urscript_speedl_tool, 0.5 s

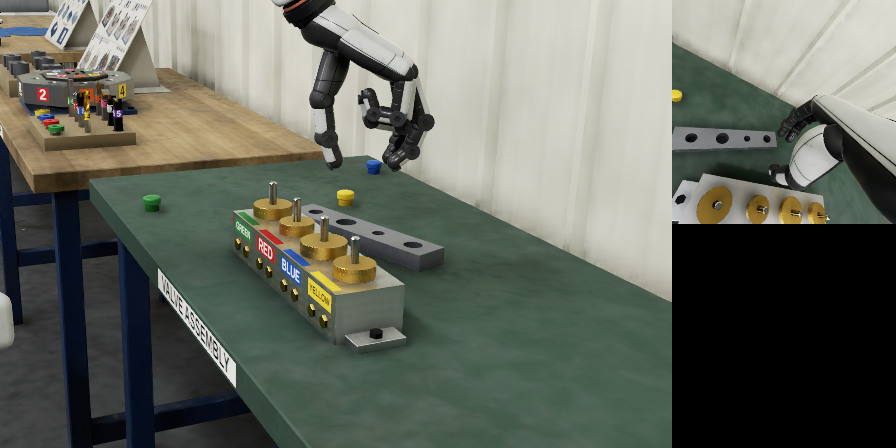R 45 271 1133, 0 100 0, 98 0 22, 55, tips 21 28 176, 33 104 178, 9 104 178, -14 57 94, -30 56 84. Base. Camera 1275, 1 31 95, 100 -3 0

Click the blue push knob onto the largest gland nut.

speedl(in_tool([0.232, 0.068, 0.023, 0.00, 0.00, 0.15]), a=5)
rq_move(152)
set_thumb([0.000, 0.000, 0.000])
set_index([0.000, 0.000, 0.000])
set_middle([0.000, 0.000, 0.000])
set_ring([0.000, 0.000, 0.000])
set_little([0.000, 0.000, 0.000])
set_base([0.000, 0.000, 0.000])
